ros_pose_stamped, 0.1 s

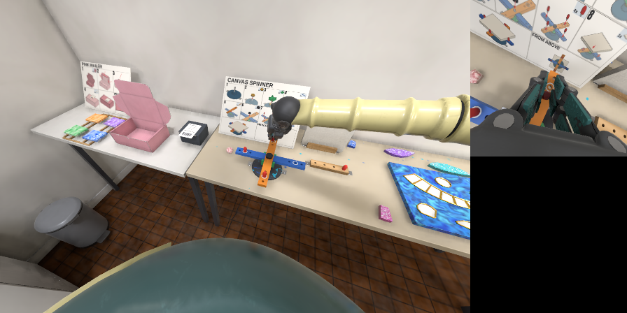R 689 210 131, 52 26 -82, 45 -90 0, 15. Base. Camera 118 44 576, 58 38 -72, 55 -84 0
pose: {position: {x: 0.6893, y: 0.2100, z: 0.1305}, orientation: {x: -0.928, y: -0.218, z: -0.294, w: 0.070}}
gripper: {position: 0.0147}
base: {forward: 0.0000, left: 0.0000, turn_left: 0.000}

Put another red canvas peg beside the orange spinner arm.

pose: {position: {x: 0.7051, y: 0.2116, z: 0.1260}, orientation: {x: -0.928, y: -0.218, z: -0.294, w: 0.070}}
gripper: {position: 0.0000}
base: {forward: -0.0001, left: 0.0000, turn_left: 0.000}
